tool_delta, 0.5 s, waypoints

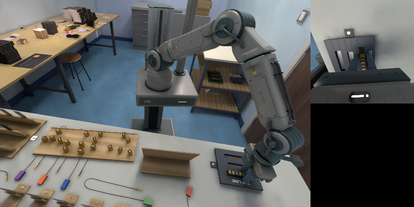R 375 547 237, 0 100 -1, -15 -1 -99, 25. Base. Camera 1381, 4 66 75, 100 -6 0

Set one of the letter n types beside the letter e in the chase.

R477488477500500504500 B500500500
